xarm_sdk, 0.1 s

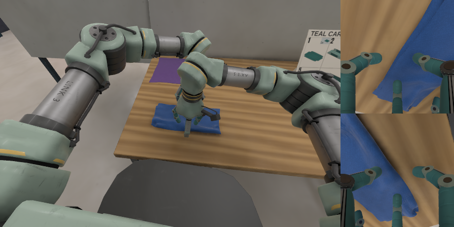R 423 -7 850, 1 0 -100, -51 86 0, 60, tips 0 -38 147, 33 19 147, -33 19 146. L 572 -5 849, 0 0 -100, -49 -87 0, 61, tips 0 38 147, 33 -19 146, -33 -19 147. Base. Head 9 49. Camera 104 11 1278, 65 10 -75, 15 -99 0
right.set_servo_cartesian([423.0, -7.0, 849.5, -179.8, 0.3, -149.6])
right.set_gripper_position(362)
right.move_thumb(0.0, -38.1, 146.7)
right.move_index(32.9, 18.8, 146.8)
right.move_middle(-33.4, 19.3, 146.4)
left.set_servo_cartesian([571.8, -4.7, 849.4, -179.8, 0.1, -29.3])
left.set_gripper_position(362)
left.move_thumb(0.0, 38.3, 146.6)
left.move_index(33.1, -18.8, 146.3)
left.move_middle(-33.4, -18.9, 146.7)
base.move(0.0, 0.0, 0.0)
head.move(8.6, 48.7)

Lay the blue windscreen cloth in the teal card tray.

right.set_servo_cartesian([423.7, -5.3, 849.2, -179.8, 0.3, -149.6])
right.set_gripper_position(363)
right.move_thumb(0.0, -38.0, 146.6)
right.move_index(33.1, 18.8, 146.7)
right.move_middle(-33.5, 19.4, 146.3)
left.set_servo_cartesian([570.9, -3.5, 849.1, -179.8, 0.1, -29.3])
left.set_gripper_position(363)
left.move_thumb(0.0, 38.4, 146.6)
left.move_index(33.8, -18.8, 146.2)
left.move_middle(-33.7, -18.8, 146.6)
base.move(0.0, 0.1, 0.0)
head.move(8.7, 48.7)
